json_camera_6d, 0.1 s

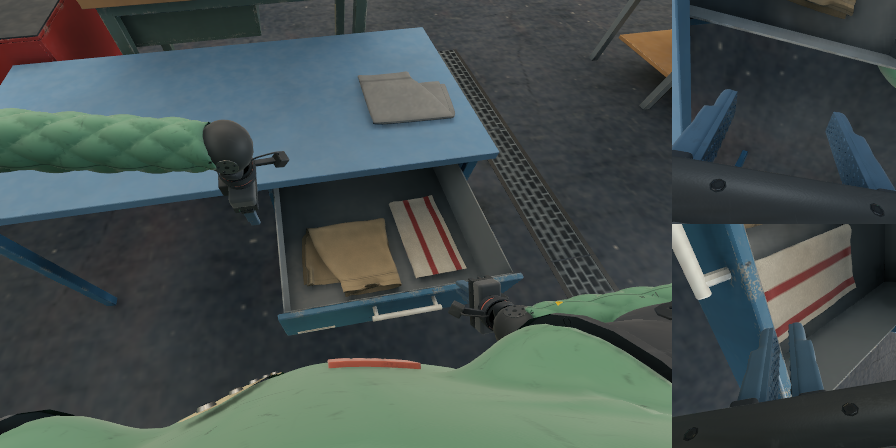R 309 156 764, -11 -17 98, -12 -98 -18, 10. L -188 -45 715, -2 40 92, 16 91 -39, 74. Base. Head -10 58. Camera 1507, 0 -53 -85
{"right": {"position": [0.309, 0.156, 0.764], "rotation": [-0.987, 0.139, -0.086, -0.122, -0.976, -0.178], "gripper": 0.010}, "left": {"position": [-0.188, -0.045, 0.715], "rotation": [0.987, -0.136, 0.082, 0.158, 0.905, -0.394], "gripper": 0.074}, "base": [0.000, 0.000, 0.000], "head": [-0.174, 1.011]}

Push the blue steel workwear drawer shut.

{"right": {"position": [0.322, 0.178, 0.766], "rotation": [-0.987, 0.139, -0.085, -0.115, -0.963, -0.242], "gripper": 0.008}, "left": {"position": [-0.228, -0.045, 0.697], "rotation": [0.987, -0.136, 0.089, 0.161, 0.894, -0.417], "gripper": 0.076}, "base": [0.000, 0.000, 0.000], "head": [-0.174, 1.011]}
